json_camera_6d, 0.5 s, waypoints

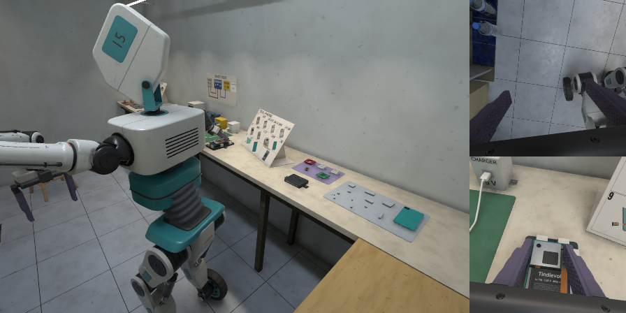R -77 -144 1726, 56 39 73, 66 34 -68, 54. L -663 184 827, -2 91 42, 52 -35 78, 128. Base. Camera 1446, 2 -91 -42
{"right": {"position": [-0.077, -0.144, 1.726], "rotation": [0.508, -0.859, 0.066, 0.656, 0.336, -0.676], "gripper": 0.054}, "left": {"position": [-0.663, 0.184, 0.827], "rotation": [-0.854, -0.239, 0.462, 0.519, -0.349, 0.780], "gripper": 0.128}, "base": [0.000, 0.000, 0.000]}

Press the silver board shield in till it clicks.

{"right": {"position": [-0.076, -0.152, 1.725], "rotation": [0.505, -0.860, 0.072, 0.662, 0.333, -0.671], "gripper": 0.020}, "left": {"position": [-0.663, 0.184, 0.826], "rotation": [-0.854, -0.239, 0.462, 0.519, -0.349, 0.780], "gripper": 0.128}, "base": [0.000, 0.000, 0.000]}
